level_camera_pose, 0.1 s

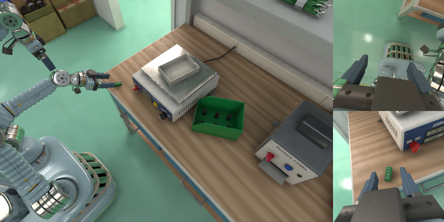R -309 743 615, 72 57 40, 49 0 -87, 53. L -567 620 630, 0 100 0, 74 0 -68, 94. Camera 806, -3 86 50, 100 3 0
R423686404572557540549500413053 L358655407500600500574500432094

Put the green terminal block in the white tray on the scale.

R421686404571557540549500413053
